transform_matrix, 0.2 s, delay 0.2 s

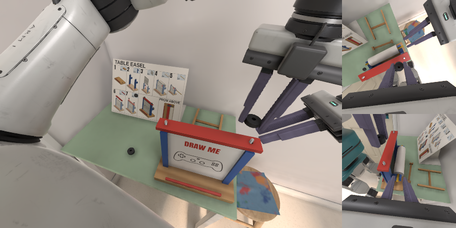R 474 -81 235, -26 66 -70, 96 24 -13, 28. L 399 -21 337, 0 1 -100, -7 -100 -1, 30. Base. Camera 141 40 544, 62 35 -70, 49 -87 0
right matrix: -0.079 0.962 -0.261 0.474 0.712 0.237 0.660 -0.081 0.697 -0.133 -0.704 0.235; gripper: 0.028
left matrix: 0.997 -0.074 0.005 0.399 -0.074 -0.997 0.013 -0.021 0.004 -0.014 -1.000 0.337; gripper: 0.030
base: 0.000 0.000 0.000

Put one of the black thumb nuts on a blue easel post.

right matrix: -0.079 0.962 -0.261 0.474 0.711 0.238 0.661 -0.081 0.698 -0.133 -0.703 0.235
left matrix: 1.000 -0.015 0.002 0.393 -0.015 -1.000 0.007 -0.047 0.002 -0.007 -1.000 0.320; gripper: 0.020
